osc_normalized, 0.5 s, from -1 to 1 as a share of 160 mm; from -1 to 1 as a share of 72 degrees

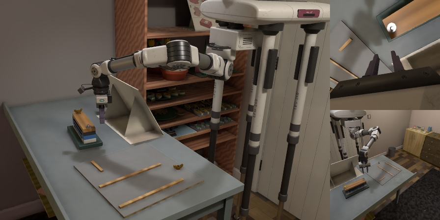R 765 -129 143, 0 0 -100, -25 -97 0, 33. Base. Camera 1135 1133 677, -45 -82 -35, -88 47 3

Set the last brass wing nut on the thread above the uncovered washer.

[-0.316, 0.655, -0.069, 0.001, 0.000, 0.026, 0.49, 0.000, 0.000, 0.000]
